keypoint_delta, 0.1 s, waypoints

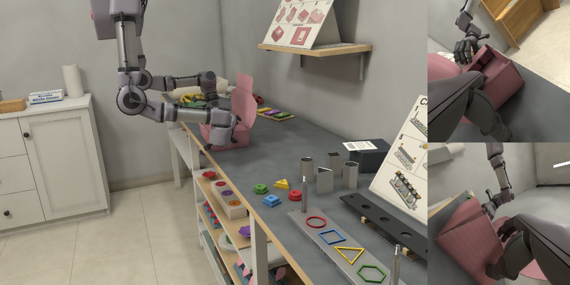R 41 455 1394, 43 63 65, -19 -64 75, 58, tips 15 11 125, 24 85 125, 5 83 125, -14 83 122, -36 83 110. L -27 502 1609, 11 99 0, -17 2 99, 96, tips 15 12 123, 26 -107 124, 5 -106 125, -16 -106 122, -39 -101 104. Base. Camera 1318, -3 33 94, 100 8 0

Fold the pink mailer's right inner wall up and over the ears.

R496499515507506473506530479t500499500i500498501m500500500r500500500l500500500 L499506498499495508499503508t500500500i500503501m500502501r500501500l500499500 B501500500
